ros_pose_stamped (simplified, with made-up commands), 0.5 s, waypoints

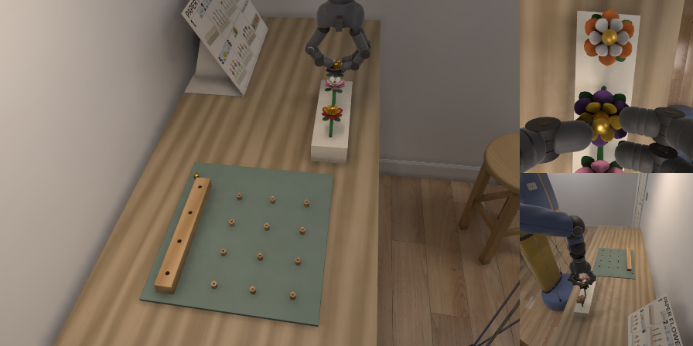R 666 -414 177, -2 0 -100, -98 -22 2, 18, tips 0 -23 159, 15 19 160, -15 18 160. Base. Camera 427 575 817, 31 -63 -71, -92 -38 -6
pose: {position: {x: 0.6660, y: -0.4137, z: 0.1773}, orientation: {x: 0.781, y: -0.625, z: -0.007, w: 0.006}}
gripper: {position: 0.0184}
thumb: {thumb_x: 0.0000, thumb_y: -0.0225, thumb_z: 0.1590}
index: {index_x: 0.0152, index_y: 0.0188, index_z: 0.1602}
middle: {middle_x: -0.0152, middle_y: 0.0179, middle_z: 0.1600}
base: {forward: 0.0000, left: 0.0000, turn_left: 0.000}

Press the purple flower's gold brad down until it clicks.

pose: {position: {x: 0.6657, y: -0.4137, z: 0.1834}, orientation: {x: 0.781, y: -0.625, z: -0.007, w: 0.006}}
gripper: {position: 0.0174}
thumb: {thumb_x: 0.0000, thumb_y: -0.0212, thumb_z: 0.1586}
index: {index_x: 0.0152, index_y: 0.0195, index_z: 0.1603}
middle: {middle_x: -0.0152, middle_y: 0.0181, middle_z: 0.1598}
